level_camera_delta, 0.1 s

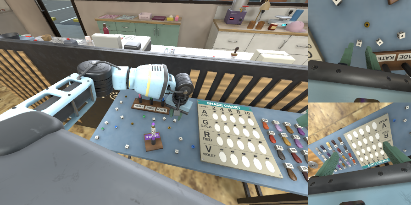R 384 208 116, 1 100 0, -92 0 38, 110. L 112 487 351, 0 100 0, -87 0 49, 31. Base. Head 22 47. Camera 1388, 0 73 68, 100 0 0

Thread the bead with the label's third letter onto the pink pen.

R500500500 L501507501500500499500 B500500500
